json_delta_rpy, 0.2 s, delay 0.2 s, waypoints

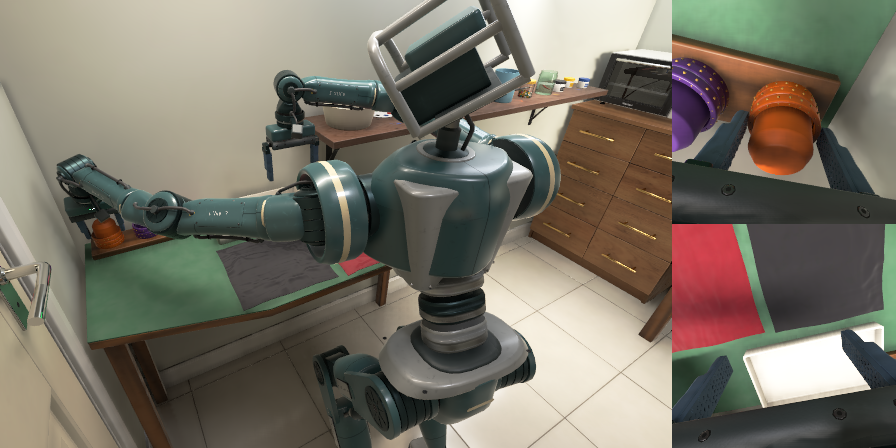R 372 187 965, 0 0 -100, -13 99 0, 110. L 521 673 801, 29 3 -96, -15 99 -1, 70. Base. Camera -468 414 1374, 77 -32 -55, -37 -93 2

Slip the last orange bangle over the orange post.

{"right": {"position": {"x": 0.3, "y": -0.5, "z": -0.5}}, "left": {"position": {"x": -0.1, "y": -0.1, "z": -1.3}, "rotation": {"roll": 0.0, "pitch": 0.0, "yaw": 0.5}, "grip": 0.75}, "base": {"forward": 0.0, "left": 0.1, "turn_left": 0.0}}
